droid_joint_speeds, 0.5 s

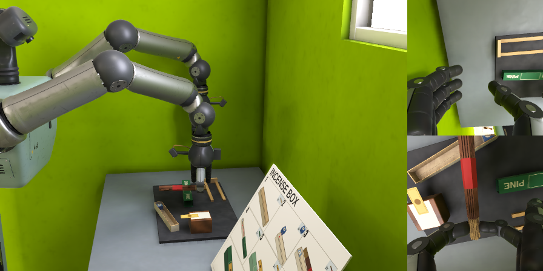R joints 119 -5 -128 73 -58 40 79, 591 23 89, -2 1 -100, 1 100 1, 10, tips 0 -16 128, 23 85 143, 0 12 129, -23 83 143. L joints 131 -16 129 87 66 40 -67, 583 342 171, 0 0 -100, 0 -100 0, 39, tips 0 29 145, 23 -28 147, 0 -28 147, -23 -28 147. Torso joints 593. Base. Camera 613 -1276 637, -1 96 -28, 100 1 0

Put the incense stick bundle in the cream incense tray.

[0.15, 0.05, -0.05, 0.28, 0.22, -0.02, -0.45, 1.00, 0.000, 0.000, 0.000, 0.000, 0.000, 0.000, 0.000, 0.000, 0.000, 0.000, 0.000, 0.000, 0.00, 0.00, 0.00, 0.00, 0.00, 0.00, 0.00, 0.69, 0.000, 0.000, 0.000, 0.000, 0.000, 0.000, 0.000, 0.000, 0.000, 0.000, 0.000, 0.000, -0.001, 0.000, 0.000, 0.000]
